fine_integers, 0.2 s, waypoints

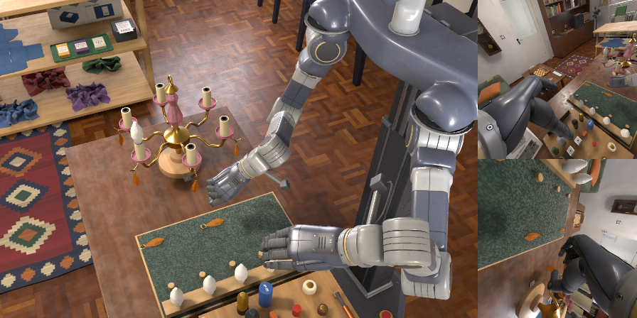R 449 -142 111, 16 -72 -68, 87 44 -25, 19, tips 17 23 106, 17 70 107, 7 44 74, -10 41 66, -21 39 60. L 487 310 432, -7 -41 -91, -85 50 -16, 96, tips 15 12 123, 21 -106 124, 4 -106 125, -13 -107 122, -28 -104 102. Base. Camera 830 738 1217, -32 -62 -72, -89 45 0
44901,-14176,11113,11834,21711,-8115,1913,1675,2292,10600,1698,7048,10727,651,4364,7429,-965,4052,6628,-2130,3927,5955,48652,31008,43189,13628,-24816,4893,9600,1505,1199,12309,2108,-10568,12423,401,-10622,12529,-1253,-10688,12155,-2814,-10439,10221,0,0,0

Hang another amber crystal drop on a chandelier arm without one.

45253,-13531,10808,13894,21495,-8133,1887,1677,2273,10607,1688,7031,10734,653,4363,7366,-1016,4052,6611,-2086,3952,5967,48651,31011,43190,13623,-24812,4897,9600,1505,1199,12308,2108,-10568,12423,401,-10622,12529,-1253,-10689,12155,-2814,-10439,10221,-21,18,2
